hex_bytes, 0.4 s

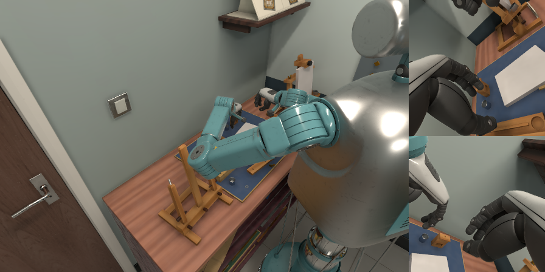R 216 596 909, -17 89 41, -36 -45 82, 8, tips 15 35 124, 24 58 125, 6 58 125. L 107 684 924, 0 98 20, -42 18 -89, 47, tips 15 -16 125, 24 -78 126, 6 -77 125. Base. Camera 1696, -4 64 77, 100 6 0

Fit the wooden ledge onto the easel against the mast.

800800800800800800E838008008008008008008008008006BF8BCC4C7826AEB51834800800800800800800800800800800800800
